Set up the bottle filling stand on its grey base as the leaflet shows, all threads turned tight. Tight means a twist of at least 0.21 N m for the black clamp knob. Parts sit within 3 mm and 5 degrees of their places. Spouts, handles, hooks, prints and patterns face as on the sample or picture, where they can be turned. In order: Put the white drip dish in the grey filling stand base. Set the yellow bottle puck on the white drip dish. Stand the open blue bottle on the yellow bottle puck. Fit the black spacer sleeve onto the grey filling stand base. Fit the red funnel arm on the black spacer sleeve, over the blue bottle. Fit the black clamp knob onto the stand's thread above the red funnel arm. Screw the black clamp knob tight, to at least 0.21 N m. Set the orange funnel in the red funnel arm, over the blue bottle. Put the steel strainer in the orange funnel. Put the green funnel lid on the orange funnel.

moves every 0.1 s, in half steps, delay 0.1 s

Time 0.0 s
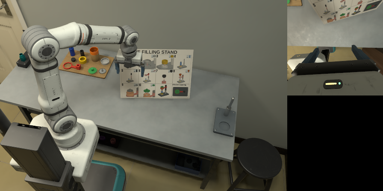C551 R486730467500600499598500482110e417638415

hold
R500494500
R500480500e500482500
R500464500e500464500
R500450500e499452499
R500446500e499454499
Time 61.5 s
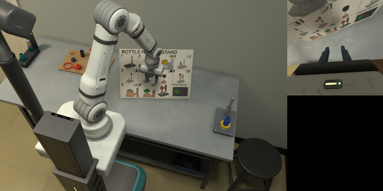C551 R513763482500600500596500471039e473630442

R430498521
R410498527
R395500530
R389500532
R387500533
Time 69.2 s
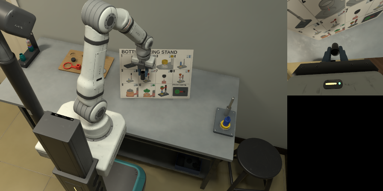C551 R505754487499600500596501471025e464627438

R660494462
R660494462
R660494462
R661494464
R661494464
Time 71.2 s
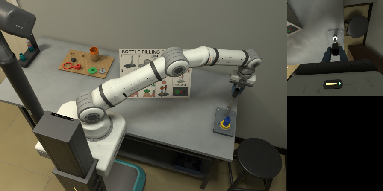C551 R620755458500600500596500471025e532678435

hold
hold
hold
R500502500
R500506500
R502510499
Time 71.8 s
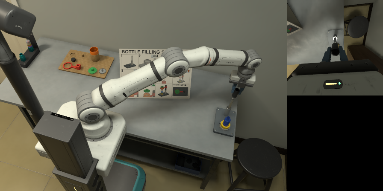C551 R620755458500600500596500472025e532678436

R502512499
R502512499
R500512500
R500510500
R500510500
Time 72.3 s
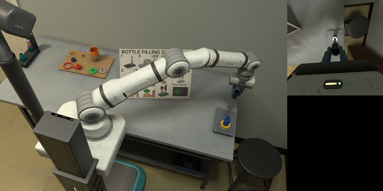C551 R621758458500600500596500472025e533680436

R500512500
R500512500
R500512500
R500512500
R498512501
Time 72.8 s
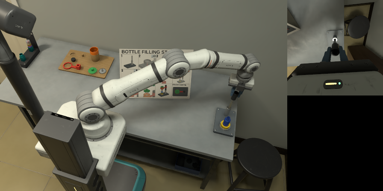C551 R621761458500600500596500472025e533681436

R500512500
R500508500
R500504500
hold
hold
hold
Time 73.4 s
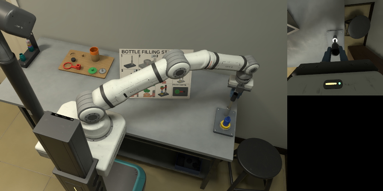C551 R621763458500600500596500472025e534681436

R500514500
R500530500
R500544500
R502544499
R500546500
R500548500
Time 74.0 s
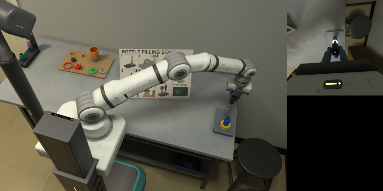C551 R621771458500600500596500472025e535684436

R500540500
R500532500
R500522500
R500516500
hold
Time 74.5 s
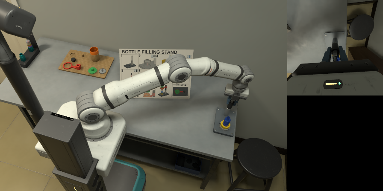C551 R621780458500600500596500472025e536689437

hold
R500504500500500500511
hold
hold
hold
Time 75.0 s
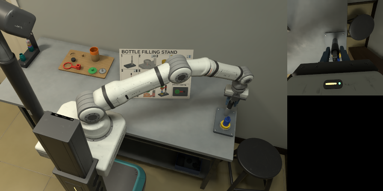C551 R621781458500600500596500472036e537689437

R499494498
R499480498
R500462500
R500444500
R500434500
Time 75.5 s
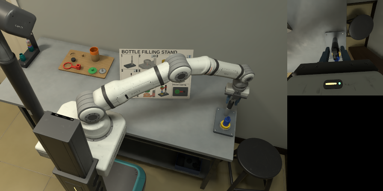C551 R621776458500600500596500472036e536687436

R497424499
R494422502500500500504
R473436506
R452458511
R425478517
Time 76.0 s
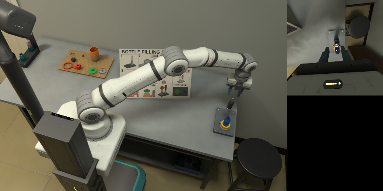C551 R617759459500600500596500472040e532677436

R405492520
R393498524
R390498523
R390498523
R390500523
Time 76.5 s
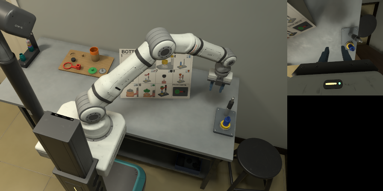C551 R593757464501600500596499472040e517656437

R389500524
R390498523
R391498525
R391498525
R391498525
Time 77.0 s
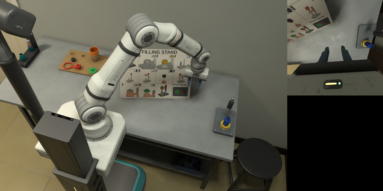C551 R565757471501600500596499472040e500642439

R390498523
R390498523
R390500523
R391498525
R393498524
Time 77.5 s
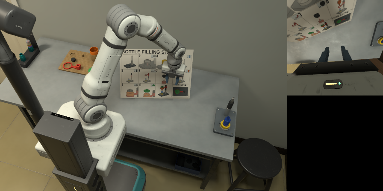C551 R537757477501600500596499472040e484634439

R399498522
R410500520499500503500
R434500516
R456500510
R481500503
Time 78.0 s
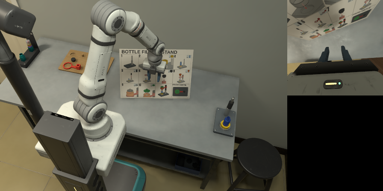C551 R515757482500600500596500472040e471629439

R493500500
hold
hold
R482498505
R460498512
R430500521
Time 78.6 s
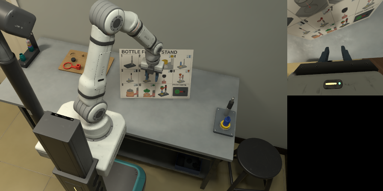C551 R512757482500600500596500472040e470628438

R409500525
R393500531
R387500533
R385500534
R386500535
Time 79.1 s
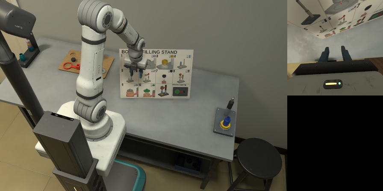C551 R489757489500600500596499472040e460626439

R388506537
R389510543
R393516548
R393520553
R397524555
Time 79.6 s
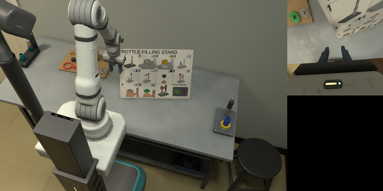C551 R462759499501600500596499472040e450627443

R402528561
R407534565
R409540569
R413544571
R417546573
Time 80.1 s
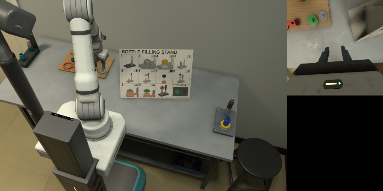C551 R437766514501600500596499472040e441633459

R419546576
R419546576
R419548574
R419548574
R419546574
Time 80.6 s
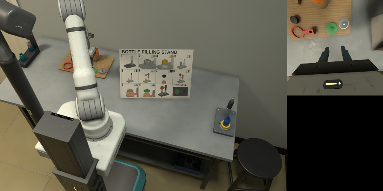C551 R416778533500600500596499472040e429647477

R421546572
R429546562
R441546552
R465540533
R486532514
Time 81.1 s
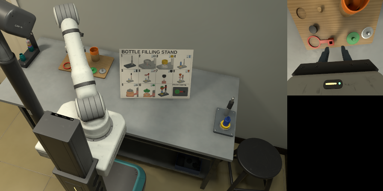C551 R398790550500600500596500472040e418664490

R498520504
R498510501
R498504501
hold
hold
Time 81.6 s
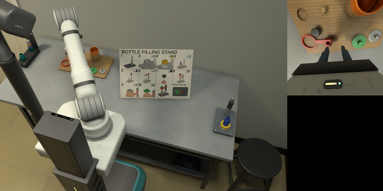C551 R396795552500600500596500472040e416668492

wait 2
R492490510
R483482521500502500500
R477482527
R478492525500502500500
R487504516
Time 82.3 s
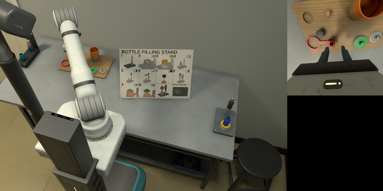C551 R393793555500600500596500471040e415669493

R494514506
R499514503
R498510501
R500504500
hold
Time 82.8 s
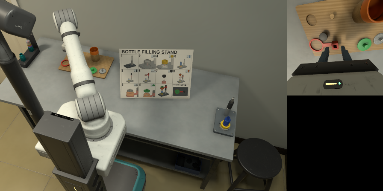C551 R391795558500600500596500471040e414672494

hold
hold
hold
R500512500
R500526500500502500500
R501534502
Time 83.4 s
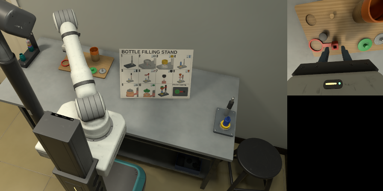C551 R391796558500600500596500471040e414673494

R501534502
R500528500
R499522498500500500480
R500512500
R502508499
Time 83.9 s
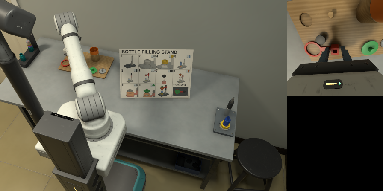C551 R391804558500600500595500470035e413678497

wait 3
R500502500500500500492
hold
hold
R500484500
R500464500
R500442500
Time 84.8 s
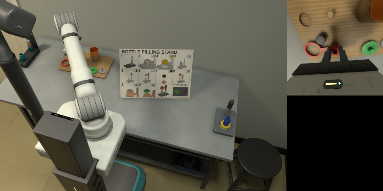C551 R391802558500600500595500470025e413678497

R499434498
R499430498500498500500
R502426499498496501500
R507416496498490501504
R515406490500488500500
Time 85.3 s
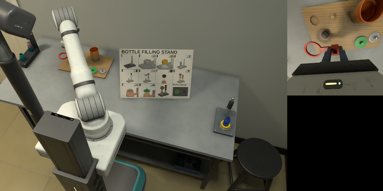C551 R392785558500600500596500471025e415668492

R533408473500484500500
R551416461500484500500
R564424452499484498500
R567426450499484498500
R566426448499484498500
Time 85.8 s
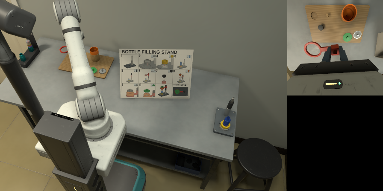C551 R403764549500600500599500485025e423651480

R566426448500484500500
R566426448500484500500
R566426448500484500500
R567426450499484498500
R566428451499484498500
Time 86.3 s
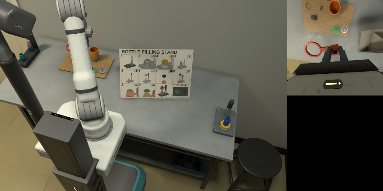C551 R419745536499600501600501499025e434635462

R562434453499484498500
R554440459500486500500
R539454469500490500500
R527470479497494499500
R513486491
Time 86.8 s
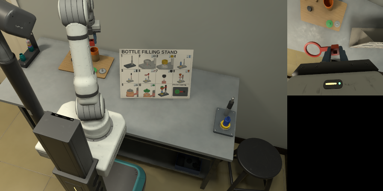C551 R433730526500600501599500511025e441627445

hold
hold
hold
R518500495503496501500
R541500489501492502500
R569498480500488500500
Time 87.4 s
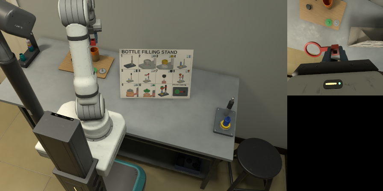C551 R435729525500600500599500512025e442627443

R589500474499486498500
R602500470502484499500
R610500467500482500500
R613498467499480498500
R614500469499480498500
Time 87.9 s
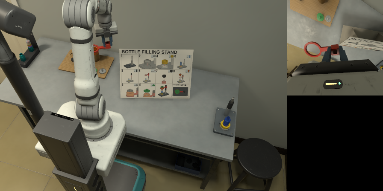C551 R457729518499600500597501525025e448625438

R613500467501480497500
R613500467502482499500
R613500467501482497500
R612500470499480498500
R613502467499480498500
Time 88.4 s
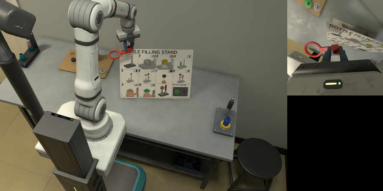C551 R485729510499600500591500541025e454625435

R612502466500480500500
R611506464501480497500
R612508466501480497500
R611512464499482498500
R611514461499482498500
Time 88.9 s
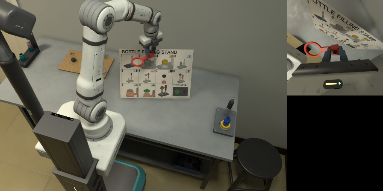C551 R513730501500600500582500557025e464627437

R610516460499480498500
R607518459500480500500
R607522459500480500500
R607524459501482497500
R606524457501482497500
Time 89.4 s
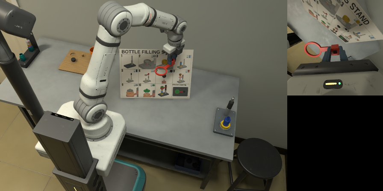C551 R541735491499600500572501570025e478631440

R604524457499480498500
R606526457499480498500
R606526457499480498500
R605524458502482499500
R604524457502482499500
